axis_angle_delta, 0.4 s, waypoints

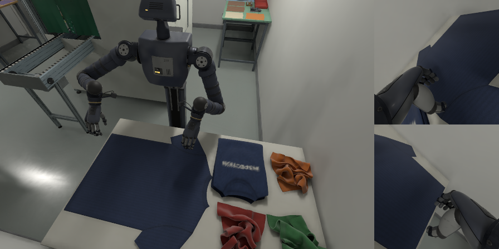R 489 -256 1019, 0 0 -100, 100 9 0, 59, tips 15 10 124, 21 83 125, 4 85 125, -12 85 122, -28 90 109. L 441 214 963, 0 0 -100, -96 28 0, 59, tips 15 -10 124, 21 -84 126, 4 -85 125, -12 -85 122, -28 -90 109. Base. Camera 1014 327 1767, -65 -13 -75, -20 98 -1

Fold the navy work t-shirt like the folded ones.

right position: -3.4 -0.9 -6.2; rotation: -0.02 0.07 1.00 3.3; gripper: 5.3; thumb: 0.0 0.4 0.0; index: 0.0 -0.3 0.0; middle: 0.0 -0.2 0.0; ring: 0.0 -0.2 0.0; little: 0.0 -0.5 0.1
left position: -3.6 -0.7 -4.5; rotation: 0.00 0.00 -1.00 10.3; gripper: 4.0; thumb: 0.1 -1.1 -0.1; index: 0.0 0.7 0.0; middle: 0.0 0.4 0.0; ring: 0.0 0.3 0.0; little: 0.0 0.4 0.0
base: 0.0 0.0 0.0
